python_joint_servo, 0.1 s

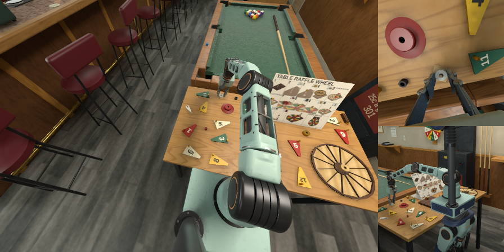R joints 1 81 22 38 -27 56 13, 754 74 31, 15 0 -99, -4 100 0, 35. Torso joints 429. Base. Camera -14 151 750, 50 12 -86, 24 -97 0
arm.servo_j([0.017, 1.410, 0.391, 0.659, -0.470, 0.980, 0.225])
arm.gripper.move(0.035)
torso.move(0.429)
base.move(0.000, 0.000, 0.000)

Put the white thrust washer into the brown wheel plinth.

arm.servo_j([0.020, 1.396, 0.392, 0.671, -0.468, 0.983, 0.221])
arm.gripper.move(0.022)
